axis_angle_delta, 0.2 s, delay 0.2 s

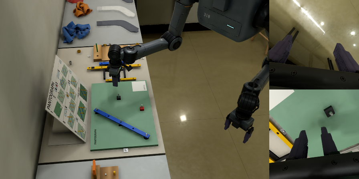R 420 -380 96, 1 0 -100, 83 56 1, 32. L 242 308 128, 0 0 -100, 0 100 0, 94. Base. Camera 1179 676 1220, -48 -56 -67, -76 65 0

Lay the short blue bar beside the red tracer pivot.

right position: -5.4 -8.2 -0.1; rotation: -0.04 0.05 1.00 6.7
left position: 0.0 0.0 0.0
base: 0.0 0.0 0.0
